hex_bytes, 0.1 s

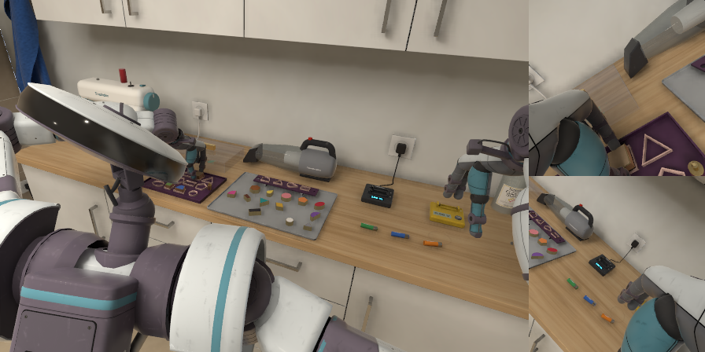R 437 389 596, 0 100 0, 16 0 99, 119, tips 21 -14 152, 30 130 154, 6 130 155. L -234 592 1108, 3 100 1, -37 2 -93, 14, tips 22 -36 153, 23 -84 155, 9 -56 79. Base. Camera 623, 1 48 88, 100 -3 0

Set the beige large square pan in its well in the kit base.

800800800800800800000800800800800800800800800800800800800800800800E1A800800800800800800800800800800800800
